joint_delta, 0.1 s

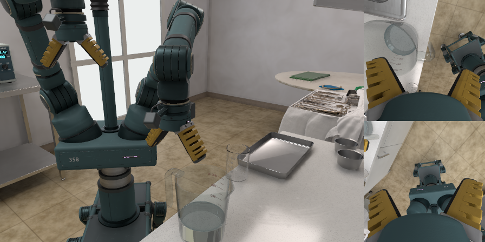R joints -35 22 3 81 -17 89 40, 464 14 354, 0 0 -100, 0 -100 0, 87. L joints 5 29 9 84 -26 70 -30, 594 236 183, 0 0 -100, -68 -74 0, 87. Torso joints 96. Camera 1145 202 459, -94 8 -34, 9 100 0

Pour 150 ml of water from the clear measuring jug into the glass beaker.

L502504498509498487504500
